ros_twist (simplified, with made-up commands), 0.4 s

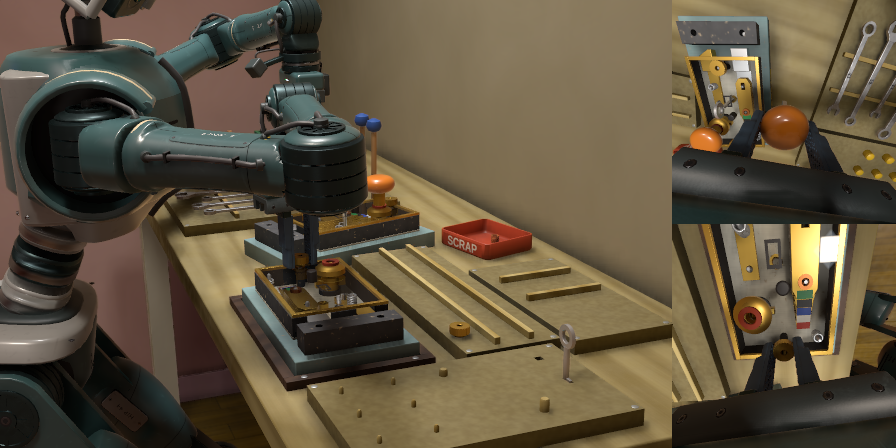R 298 -108 54, 0 -1 -100, -94 -35 1, 23. L 339 232 148, 0 0 -100, -20 98 0, 51. Base. Camera 201 -1373 460, 11 96 -27, 99 -13 -3

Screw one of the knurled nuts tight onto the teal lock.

right_twist: {linear: {x: 0.001, y: 0.002, z: 0.001}, angular: {x: 0.01, y: -0.02, z: -0.07}}
right_gripper: {position: 0.012}
left_twist: {linear: {x: 0.000, y: 0.000, z: 0.000}, angular: {x: 0.00, y: 0.00, z: 0.00}}
left_gripper: {position: 0.041}
cmd_vel: {linear: {x: 0.000, y: 0.000}, angular: {z: 0.000}}
